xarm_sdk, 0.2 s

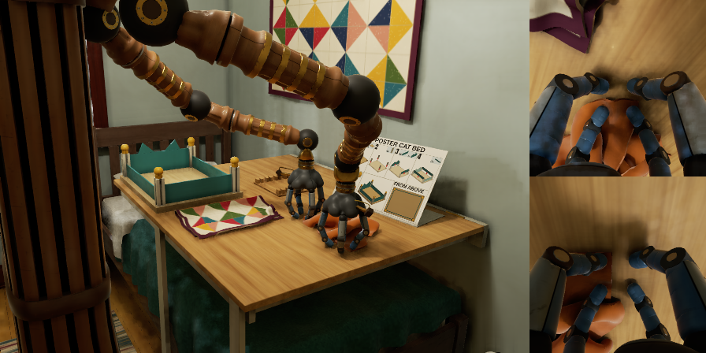R 716 -110 20, 1 0 -100, -71 71 0, 49, tips 0 -34 179, 35 0 179, 0 35 179, -37 0 178. L 769 163 20, 0 0 -100, 24 97 0, 44, tips 0 31 179, 30 0 179, 0 -32 178, -32 0 178. Base. Camera -214 -1116 645, 51 81 -29, 85 -53 2
right.set_servo_cartesian([716.1, -110.5, 20.0, -179.8, 0.3, -134.9])
right.set_gripper_position(214)
right.move_thumb(0.0, -34.3, 178.6)
right.move_index(35.0, -0.3, 179.0)
right.move_middle(-0.1, 34.6, 179.1)
right.move_ring(-37.1, 0.4, 178.4)
left.set_servo_cartesian([769.0, 162.6, 19.9, -179.9, 0.2, 166.3])
left.set_gripper_position(191)
left.move_thumb(0.0, 31.5, 178.5)
left.move_index(30.0, -0.3, 179.0)
left.move_middle(0.3, -31.9, 178.3)
left.move_ring(-32.2, 0.2, 178.2)
base.move(0.0, 0.0, 0.0)

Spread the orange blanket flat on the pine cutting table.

right.set_servo_cartesian([714.4, -110.3, 17.9, -180.0, 0.0, -134.9])
right.set_gripper_position(181)
right.move_thumb(0.0, -30.3, 178.6)
right.move_index(30.0, -0.3, 179.0)
right.move_middle(-0.1, 29.6, 179.1)
right.move_ring(-33.1, 0.4, 178.4)
left.set_servo_cartesian([768.4, 163.4, 18.0, -180.0, 0.0, 166.3])
left.set_gripper_position(162)
left.move_thumb(0.0, 27.5, 179.6)
left.move_index(25.0, -0.3, 179.0)
left.move_middle(0.3, -27.9, 179.3)
left.move_ring(-28.2, 0.2, 179.2)
